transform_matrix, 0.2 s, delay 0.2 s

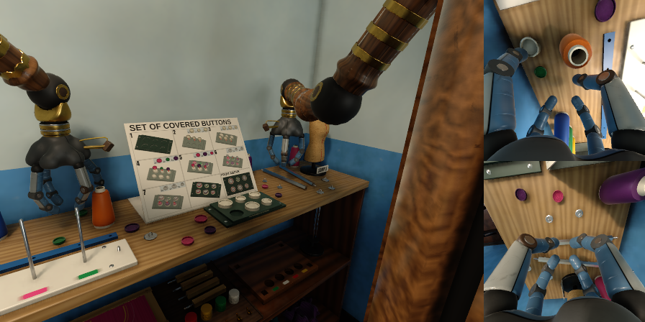R 703 -350 99, 0 0 -100, 75 -66 0, 36, tips 0 -28 179, 28 0 179, 0 28 179, -28 0 179. L 648 395 76, 0 0 -100, -72 -70 0, 52, tips 0 36 179, 101 0 181, 0 -36 179, -35 0 179. Base. Camera -100 281 392, 84 -45 -29, -46 -89 4
right matrix: 0.656 0.755 0.000 0.703 0.755 -0.656 0.000 -0.350 0.000 0.001 -1.000 0.099; gripper: 0.036; thumb: 0.000 -0.028 0.179; index: 0.028 0.000 0.179; middle: 0.000 0.028 0.179; ring: -0.028 0.000 0.179
left matrix: 0.696 -0.718 0.002 0.648 -0.718 -0.696 -0.001 0.395 0.003 0.000 -1.000 0.076; gripper: 0.052; thumb: 0.000 0.036 0.179; index: 0.101 0.000 0.181; middle: 0.000 -0.036 0.179; ring: -0.035 0.000 0.179
base: 0.000 0.000 0.000

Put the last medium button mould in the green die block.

right matrix: 0.656 0.755 0.001 0.703 0.755 -0.656 0.000 -0.350 0.000 0.001 -1.000 0.099; gripper: 0.037; index: 0.029 0.000 0.179
left matrix: 0.696 -0.718 0.002 0.648 -0.718 -0.696 -0.001 0.394 0.002 0.000 -1.000 0.043; thumb: 0.000 0.035 0.178; index: 0.109 0.000 0.180; ring: -0.036 0.000 0.179
